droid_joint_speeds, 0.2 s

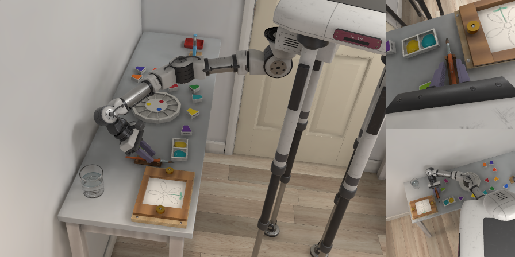R joints -21 81 -91 56 -60 107 -119, 527 451 35, -64 -24 -73, -34 94 0, 26. Torso joints 666. Base. Camera -74 1442 1099, 32 -71 -63, -89 -44 5

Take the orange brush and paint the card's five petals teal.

[-0.02, -0.07, -0.03, -0.05, -0.03, -0.03, -0.06, 0.76, 0.000, 0.000, 0.000, 0.00]
